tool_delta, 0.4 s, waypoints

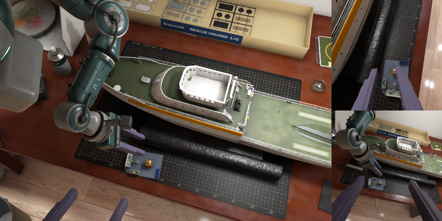R -122 519 103, 25 58 77, 97 -13 -21, 80. L -79 761 298, 53 84 6, 3 5 -100, 31. Camera 889, -1 89 46, 100 1 0

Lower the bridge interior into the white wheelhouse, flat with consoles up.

R500500500 L461515543481528515500
